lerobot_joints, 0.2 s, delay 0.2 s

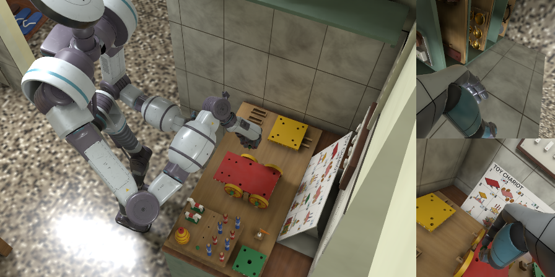R joints 61 28 -63 115 22 -96 66, 645 5 1023, 7 -3 -100, 100 -2 7, 0, tips 21 44 153, 24 73 155, 9 56 78. L joints -4 2 -17 106 132 99 156, 332 276 711, -44 83 -34, -71 -9 70, 56, tips 22 -19 153, 30 -96 155, 6 -96 154. Torso joints 558. Base. Camera 834 -949 2585, -19 50 -84, 95 31 -3
{"right_j1.pos": 61.3, "right_j2.pos": 27.9, "right_j3.pos": -63.3, "right_j4.pos": 114.7, "right_j5.pos": 21.5, "right_j6.pos": -95.8, "right_j7.pos": 66.1, "right_grip.pos": 0, "right_thumb_x.pos": 20.8, "right_thumb_y.pos": 44.3, "right_thumb_z.pos": 153.1, "right_index_x.pos": 24.0, "right_index_y.pos": 72.9, "right_index_z.pos": 154.7, "right_middle_x.pos": 8.7, "right_middle_y.pos": 55.7, "right_middle_z.pos": 78.1, "left_j1.pos": -4.2, "left_j2.pos": 2.4, "left_j3.pos": -16.7, "left_j4.pos": 106.2, "left_j5.pos": 132.5, "left_j6.pos": 99.4, "left_j7.pos": 156.4, "left_grip.pos": 47, "left_thumb_x.pos": 21.5, "left_thumb_y.pos": -19.3, "left_thumb_z.pos": 153.4, "left_index_x.pos": 29.6, "left_index_y.pos": -95.7, "left_index_z.pos": 154.9, "left_middle_x.pos": 6.2, "left_middle_y.pos": -96.3, "left_middle_z.pos": 154.5, "t1.pos": 558.4, "forward.pos": 0.0, "left.pos": 0.0, "turn_left.pos": 0.0}

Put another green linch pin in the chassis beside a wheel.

{"right_j1.pos": 57.7, "right_j2.pos": 21.6, "right_j3.pos": -67.0, "right_j4.pos": 107.8, "right_j5.pos": 10.8, "right_j6.pos": -101.4, "right_j7.pos": 77.7, "right_grip.pos": 0, "right_thumb_x.pos": 23.2, "right_thumb_y.pos": 55.7, "right_thumb_z.pos": 149.6, "right_index_x.pos": 26.0, "right_index_y.pos": 62.1, "right_index_z.pos": 150.8, "right_middle_x.pos": 8.7, "right_middle_y.pos": 55.7, "right_middle_z.pos": 78.0, "left_j1.pos": -4.2, "left_j2.pos": 2.4, "left_j3.pos": -16.7, "left_j4.pos": 106.3, "left_j5.pos": 132.5, "left_j6.pos": 99.4, "left_j7.pos": 156.4, "left_grip.pos": 47, "left_thumb_x.pos": 21.6, "left_thumb_y.pos": -19.5, "left_thumb_z.pos": 153.4, "left_index_x.pos": 29.6, "left_index_y.pos": -95.8, "left_index_z.pos": 154.8, "left_middle_x.pos": 6.2, "left_middle_y.pos": -96.4, "left_middle_z.pos": 154.5, "t1.pos": 558.1, "forward.pos": 0.0, "left.pos": 0.0, "turn_left.pos": 0.0}
